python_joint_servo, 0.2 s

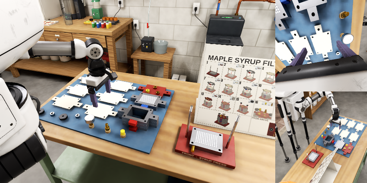R joints -70 105 94 120 79 80 43, 657 80 101, 1 1 -100, -100 1 -1, 100. Torso joints 652. Base. Camera 130 -317 567, 76 32 -57, 37 -93 -3
arm.servo_j([-1.230, 1.832, 1.636, 2.086, 1.386, 1.389, 0.745])
arm.gripper.move(0.100)
torso.move(0.652)
base.move(0.000, 0.000, 0.000)

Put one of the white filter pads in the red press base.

arm.servo_j([-1.220, 1.814, 1.669, 2.089, 1.418, 1.369, 0.734])
